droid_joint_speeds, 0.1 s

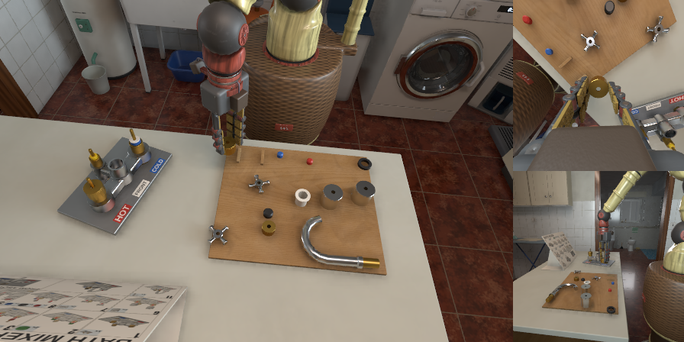R joints 21 -2 37 106 1 40 -75, 450 -159 130, 0 1 -100, 80 -60 -1, 38. Torso joints 205. Camera 952 -96 686, -60 1 -80, -5 100 5

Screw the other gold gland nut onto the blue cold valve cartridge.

[0.54, 0.20, -0.16, -0.30, -0.04, 0.30, -1.91, 0.79, 0.000]
